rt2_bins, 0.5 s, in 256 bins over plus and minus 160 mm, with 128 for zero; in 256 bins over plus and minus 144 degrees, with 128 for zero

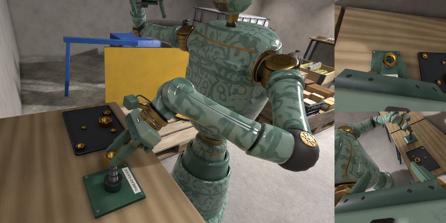R 302 -240 389, 13 77 -62, 98 -20 -4, 110. L 624 202 119, 68 -13 -72, -22 -98 -2, 36. Camera 763 568 476, -53 -69 -50, -83 54 13

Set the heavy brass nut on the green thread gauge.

0 128 128 128 128 128 128 0 128 129 102 128 128 128 255
